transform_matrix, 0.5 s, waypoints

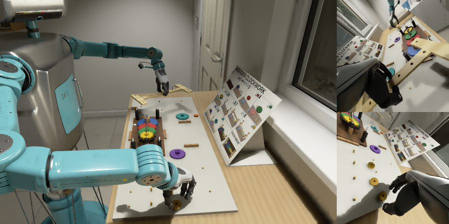R 532 -401 52, 1 0 -100, 76 65 0, 40, tips 15 20 124, 24 74 125, 7 74 126. L 518 260 95, 0 0 -100, -45 89 0, 11, tips 18 -28 107, 18 -64 108, 7 -45 63. Base. Camera 480 -863 564, 5 89 -45, 100 -6 -1
right matrix: -0.646 0.763 0.005 0.532 0.763 0.646 0.001 -0.401 -0.002 0.005 -1.000 0.052; gripper: 0.040; thumb: 0.015 0.020 0.124; index: 0.024 0.074 0.125; middle: 0.007 0.074 0.126
left matrix: -0.891 -0.455 0.004 0.518 -0.455 0.891 0.005 0.260 -0.006 0.002 -1.000 0.095; gripper: 0.011; thumb: 0.018 -0.028 0.107; index: 0.018 -0.064 0.108; middle: 0.007 -0.045 0.063
base: 0.000 0.000 0.000

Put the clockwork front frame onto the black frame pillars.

right matrix: -0.646 0.763 0.005 0.532 0.763 0.646 0.001 -0.401 -0.003 0.004 -1.000 0.051; index: 0.024 0.074 0.126; middle: 0.007 0.074 0.125
left matrix: -0.675 -0.737 0.000 0.489 -0.737 0.675 -0.006 0.165 0.004 -0.004 -1.000 0.114; gripper: 0.000; thumb: 0.017 -0.033 0.104; index: 0.019 -0.056 0.104; middle: 0.007 -0.044 0.063
